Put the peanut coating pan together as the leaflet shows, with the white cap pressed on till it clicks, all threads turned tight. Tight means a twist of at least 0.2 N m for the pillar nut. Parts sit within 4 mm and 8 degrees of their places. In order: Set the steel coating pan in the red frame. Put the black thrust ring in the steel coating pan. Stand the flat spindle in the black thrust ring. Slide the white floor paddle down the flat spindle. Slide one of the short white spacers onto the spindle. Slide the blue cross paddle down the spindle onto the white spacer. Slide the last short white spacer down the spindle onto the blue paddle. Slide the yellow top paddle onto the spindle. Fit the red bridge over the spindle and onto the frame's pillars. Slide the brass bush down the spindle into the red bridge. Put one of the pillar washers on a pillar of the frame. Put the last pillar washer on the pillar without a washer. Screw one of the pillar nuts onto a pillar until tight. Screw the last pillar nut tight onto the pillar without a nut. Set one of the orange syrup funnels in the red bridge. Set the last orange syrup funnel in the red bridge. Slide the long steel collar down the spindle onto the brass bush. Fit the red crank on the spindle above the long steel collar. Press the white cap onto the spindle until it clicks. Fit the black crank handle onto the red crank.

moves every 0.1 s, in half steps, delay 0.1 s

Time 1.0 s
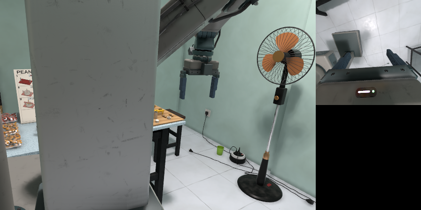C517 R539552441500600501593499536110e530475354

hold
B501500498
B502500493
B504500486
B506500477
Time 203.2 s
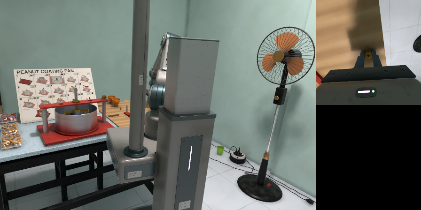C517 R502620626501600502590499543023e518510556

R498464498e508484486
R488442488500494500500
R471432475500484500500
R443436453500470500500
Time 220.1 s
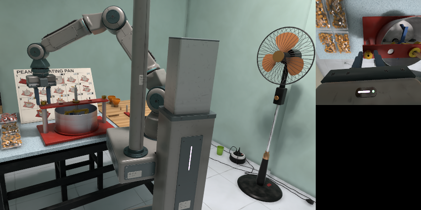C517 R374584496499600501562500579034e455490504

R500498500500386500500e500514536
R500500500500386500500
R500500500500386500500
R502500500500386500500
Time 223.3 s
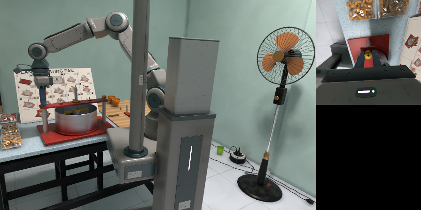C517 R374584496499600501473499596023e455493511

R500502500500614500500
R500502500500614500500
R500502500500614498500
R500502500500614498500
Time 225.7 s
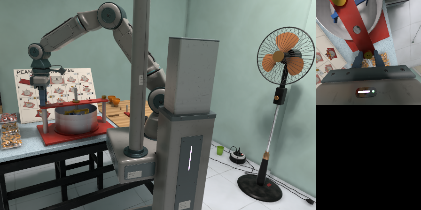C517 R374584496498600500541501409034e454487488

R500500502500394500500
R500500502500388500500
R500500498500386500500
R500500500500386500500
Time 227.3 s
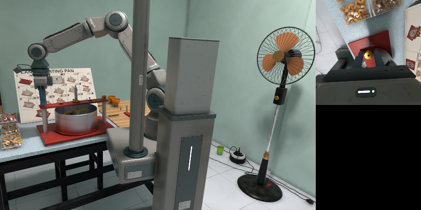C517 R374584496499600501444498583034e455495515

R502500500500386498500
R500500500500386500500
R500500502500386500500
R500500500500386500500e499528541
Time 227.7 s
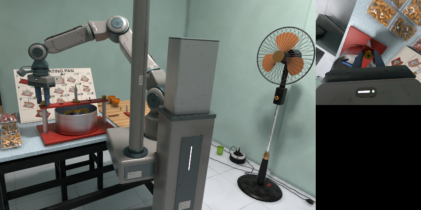C517 R374584496499600502400499503034e455500522

R502500500498388500500
R502500502498394500500
R502500500500404500500
R500500500500422500500
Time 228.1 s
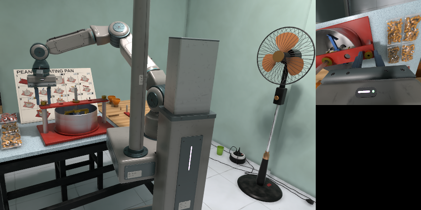C517 R375584496498600501427499431034e455506529

R500500500500442500467
R500500500500468500500
hold
hold
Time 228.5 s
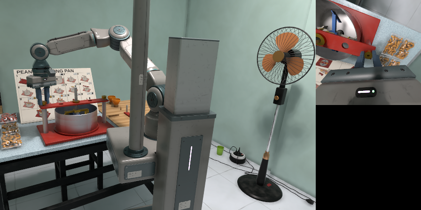C517 R375584496498600501449500414023e454508531

R502500500500508500500
R502500500500536500500
R502500500500568500500e501486484
R502502500500594500500
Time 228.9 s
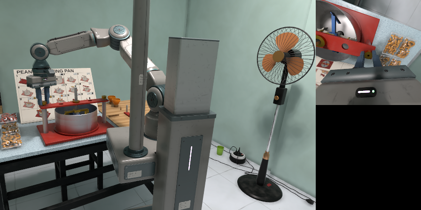C517 R375584496498600501434499424023e455506529

R500502500500608500500
R500502500500614500500
R500502500500616500500e500474467
R500502500500616500500
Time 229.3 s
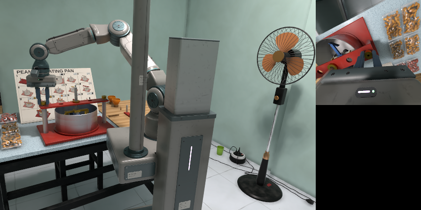C517 R374584496499600501400499504023e455500522

R500502500500614500500
R500502500500614500500
R500502500500614500500
R500502500502614500500e496486468
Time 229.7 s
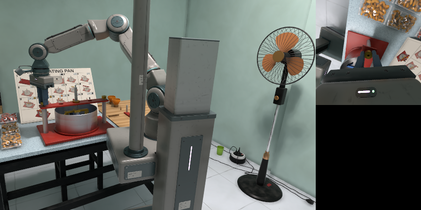C517 R374584496499600501429499570023e455495514

R500502500500612498500
R500502500500612500500
R500502500500614500500
R500502500500614500500
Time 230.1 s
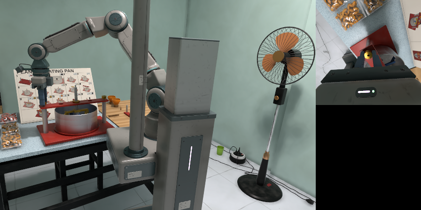C517 R374584496499600501505500600023e455492508

R500502500500614500500
R500502500502614500500
R500502500502614500500
R500502500500614500500
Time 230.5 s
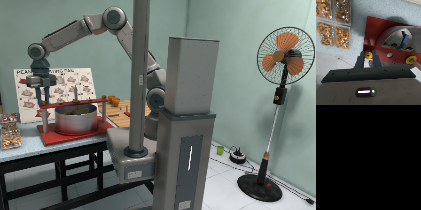C517 R374584496499600500578501563023e455489500

R500502500500612500500
R500502500500612500500e498496478
R500502500500614500500
R500502500500614500500
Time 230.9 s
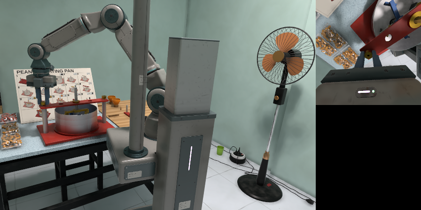C517 R374584496499600500596501474023e455488495

R500502500500612500500
R500502500500606500500
R500502500500598500500
R500502500500578500500
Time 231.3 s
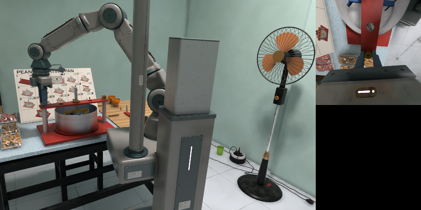C517 R374584496498600500557501418023e454487489

R500502500500558500500
R500502500500532500500
hold
hold
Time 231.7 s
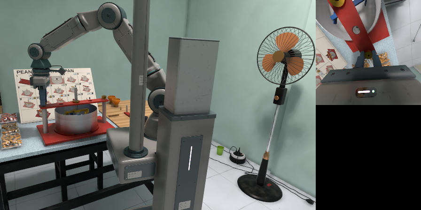C517 R374584496498600500524501403023e454487487

R500500500500498500511
hold
hold
R502500502
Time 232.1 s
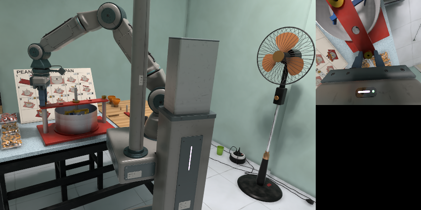C517 R374584496498600500524501403034e454487487

R502500502500494500500
R500500500500464500500
R500500500500432500500
R500500500500406500500
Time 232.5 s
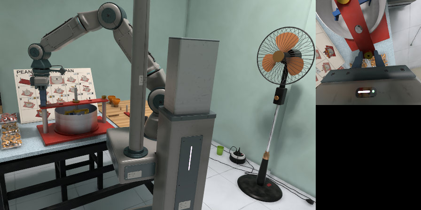C517 R374584496498600500548501412034e454487489

R500500500500392500500
R500500500500388500500e500506535
R500500500500388500500
R500500502500386500500
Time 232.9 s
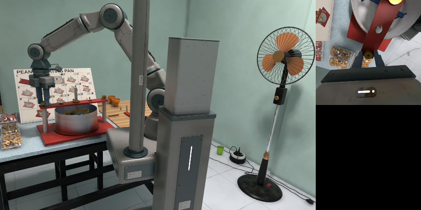C517 R374584496499600500599501485034e455488495

R498500500500386500500
R498500500500386500500
R500498500500386500500
R502500500500386498500
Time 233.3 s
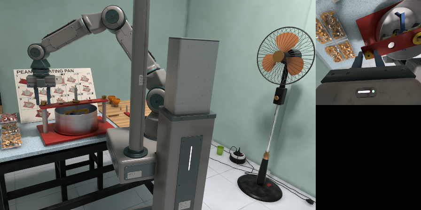C517 R374584496499600500583501556034e455490501

R500500500500388498500
R500500498500388500500
R500500498500386500500e502512536
R500500500500386500500
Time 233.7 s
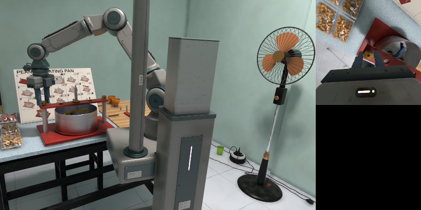C517 R374584496499600501514499599034e455492507

R500500502500386500500
R502500500500386500500
R502500498500388500500
R500500500500388498500
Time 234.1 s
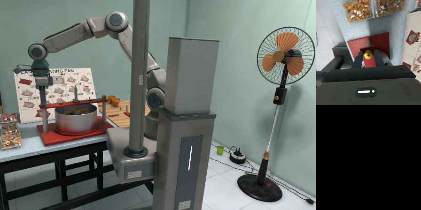C517 R374584496499600501428498569034e455495514

R502500500500386498500e499524541
R500500500500386500500
R500500502500386500500
R502500500500386500500
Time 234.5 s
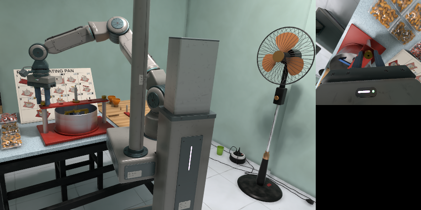C517 R374584496499600502400499503034e455500522

R502500500498388500500
R502500500498394500500e498532535
R500500500500404500500
R500500500500422500500
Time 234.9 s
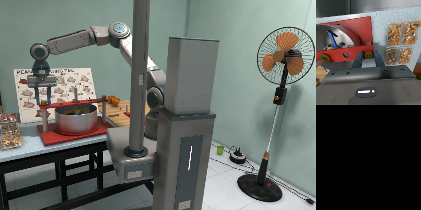C517 R375585496498600501427499431034e455506529

R500500500500442500467
R500500500500468500500
hold
hold
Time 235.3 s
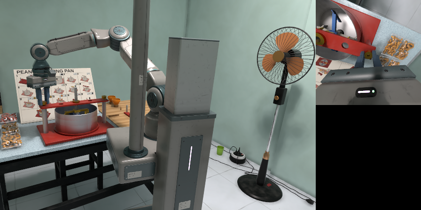C517 R375585496498600500449500414023e454508531

R502500500500508500500
R502500500500536500500
R502500500500568500500e501484484
R500500500500594500500
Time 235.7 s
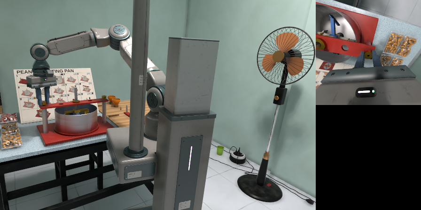C517 R375584496498600501429499430023e455506529

R500500500500608500500
R500500500500612500500
R500500500500612500500e500474467
R500500500500612500500
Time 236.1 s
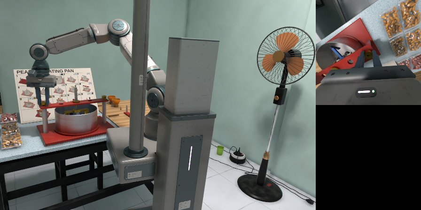C517 R374584496499600501401498514023e455500522

R500500500502612500500
R500500500502614500500
R500500500500614500500
R500500500500612500500e499486472
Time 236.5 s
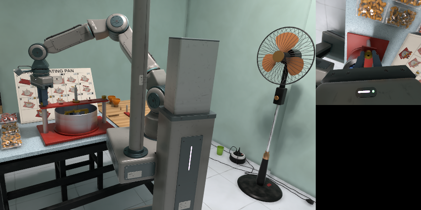C517 R374584496499600501444499583023e455495514

R500500500500612500500
R500500500500612500500
R500500500500612500500
R500500500500612500500
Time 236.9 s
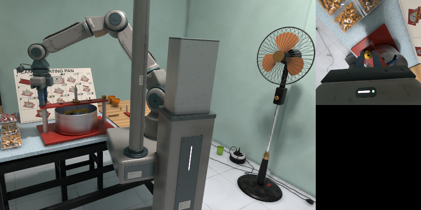C517 R374584496499600501513499599023e455492508

R500500500500614500500
R500500500500614500500
R500500500500612500500
R500500500502612500500e498494476
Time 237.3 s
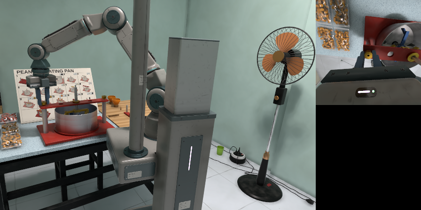C517 R374584496499600500588501548023e455490501

R500500500502612500500
R500500500500612500500
R500500500500612500500
R500500500500606500500
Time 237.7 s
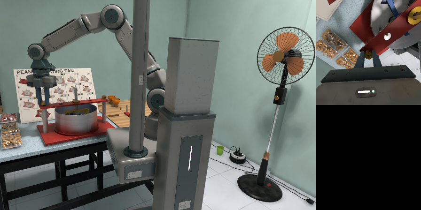C517 R374584496499600500595501468023e455488495

R500500500500598500500
R500500500500580500500
R500500500500558500500
R500500502500534500500
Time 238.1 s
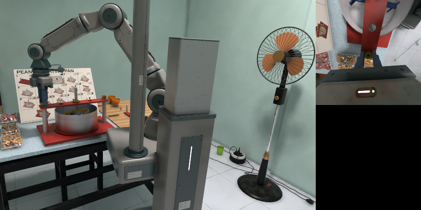C517 R374584496498600500567501426024e454488491

hold
hold
R500500500502500500515
hold
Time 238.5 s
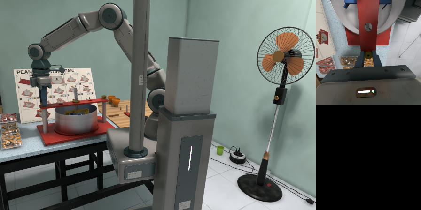C517 R374584496498600501565501424039e454488490

R500500500500502500500
hold
hold
hold
R502484500
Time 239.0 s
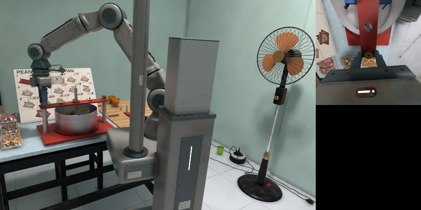C517 R374584496498600500565501424039e454488490

R502464502500498500500
R509448515500496500500
R518446535500496498504
R536472569502490498500
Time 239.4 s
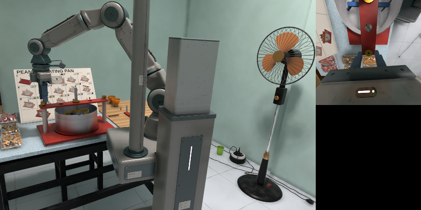C517 R376576498498600500566501425039e459485491

R551504597504486497504
R558524612504484497500
R559526614502484498503
R561524613502484498500
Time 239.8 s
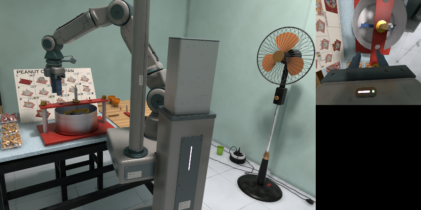C517 R388578522500600503574501433050e464483498

R559524614504484497504
R558524612504484497500
R558524612504484497503
R560524611504484497500
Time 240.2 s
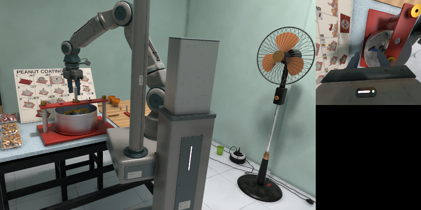C517 R400583547502600505582501443057e468484507

R558524612504484497504
R558524612504484497500e514516554
R559524614504484497504e516518558
R559522614504484499500
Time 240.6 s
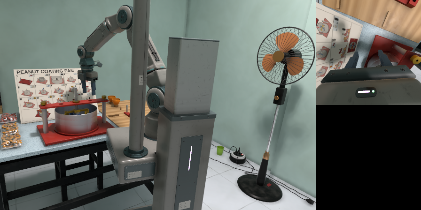C517 R412588571503600508588501453065e470487518

R558524612504484499503
R558524612504484497500
R558524612506484497504
R556524612506484499500
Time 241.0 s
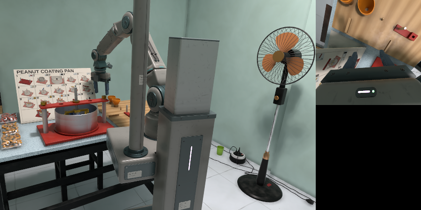C517 R423592592504599511593500463072e473493530

R556524610504484499500
R552530600504486499500
R543536582504488499500
R525538550
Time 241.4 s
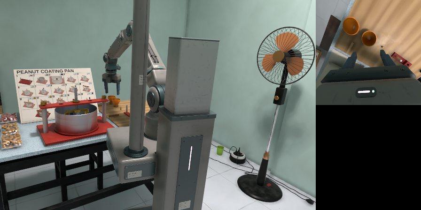C517 R435599615504599514596500473072e477502543

R510536521502498500503
R501520504
hold
R500500500
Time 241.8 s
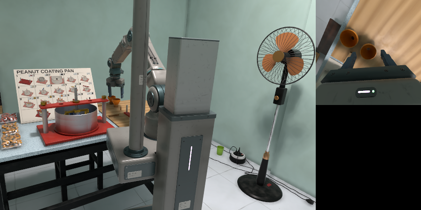C517 R437604620504599515597500475075e476506545

hold
hold
hold
R500514500
R500528498
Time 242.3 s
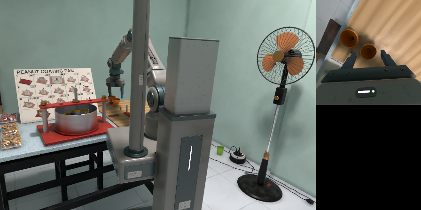C517 R437605620504599515597500475075e476506545

R500536498
R500532500
R500520500
R500506500
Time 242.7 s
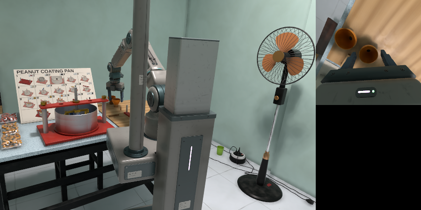C517 R437612619504599515597500475075e475509547

hold
R500500500500500500460
R500500500500500500460
R500500500500500500460
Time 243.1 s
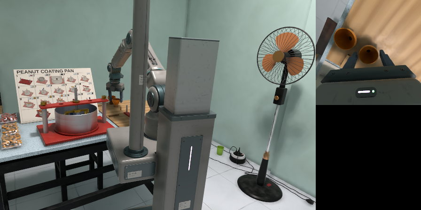C517 R437612619504599515597500475054e475509547

R500498500500500502490
R500500500500500500490
R502500500500500500490
R500500500
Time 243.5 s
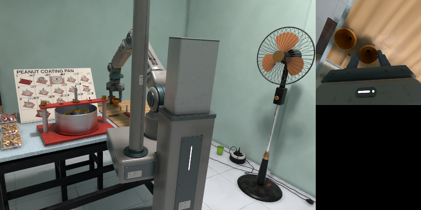C517 R437612619504599515597500475054e475509547

hold
hold
hold
hold
R500484500
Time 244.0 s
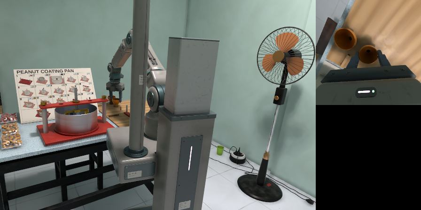C517 R437612620503599515597500475054e475509547

R499464496
R490444477
R480436453
R467436427
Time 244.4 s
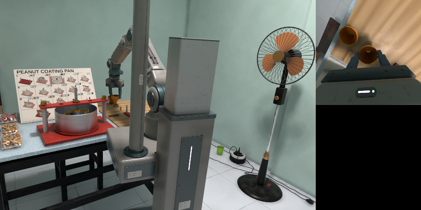C517 R435602615503599515597501475054e476502541

R461444405
R455448396e500446433
R455446394
R455446394
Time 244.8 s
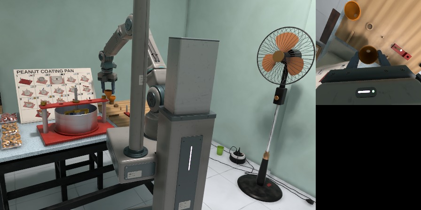C517 R426590593503599515597501475054e476490527

R455446392
R455448394
R455448396
R453448397
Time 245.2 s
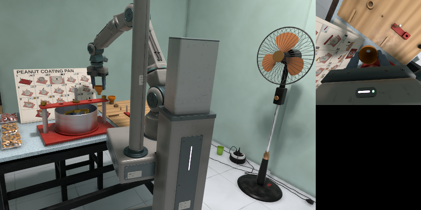C517 R416578570503599515597501475054e476482512

R455446394
R455446394
R455446394
R455448396
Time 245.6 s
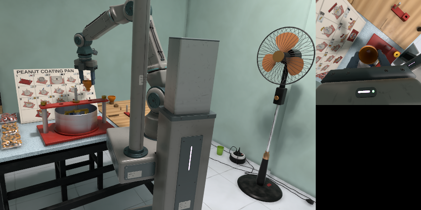C517 R405565544502599515597501475054e478477501

R455448394
R453446395
R453450395
R455466396
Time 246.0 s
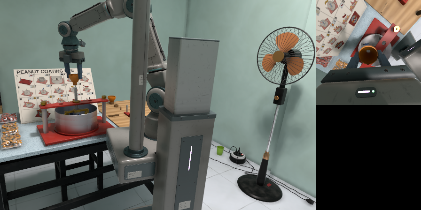C517 R396555521502599514597501475054e478476494

R458488400
R468530424
R480564455
R491566481
